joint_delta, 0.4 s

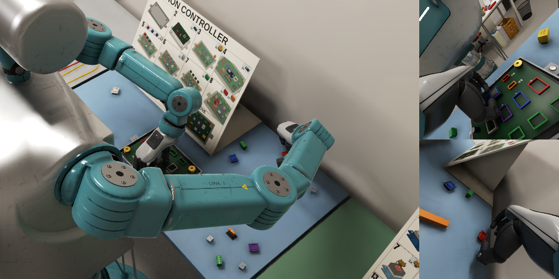R joints 66 24 -78 47 103 -42 -67, 607 -162 820, 14 -3 -99, 36 93 3, 23, tips 17 21 106, 17 73 107, 6 44 74. L joints 63 11 -93 82 96 -88 -111, 294 23 821, -1 -4 -100, 100 -1 -1, 10, tips 17 -28 107, 18 -62 108, 6 -44 68. Torso joints 349. Base. Camera -112 -652 1917, 42 47 -78, 76 -65 1

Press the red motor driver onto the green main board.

R490477514456511495461491t500505500i501491500m499500500 L489495494481492507486490t499498498i501506498m500500501 B500500500
